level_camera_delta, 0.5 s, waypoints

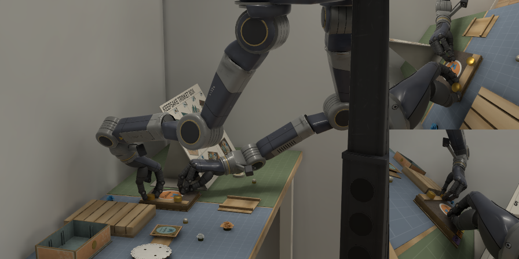R -44 652 1860, -64 75 -17, -73 -66 -18, 0, tips 15 49 121, 25 52 126, 7 53 126, -10 41 61, -22 40 56. L -146 639 1796, 0 100 0, -75 0 -66, 22, tips 15 -30 124, 24 -66 125, 6 -67 125, -10 -43 56, -22 -42 51. Base. Camera 678, -1 24 97, 100 2 0

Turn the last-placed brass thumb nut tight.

R502510502501500498500t500498501i498493498m499493497r500500500l500500500 L501501500499386501499t500499500i500500500m500500500r499500500l501500500 B499500500
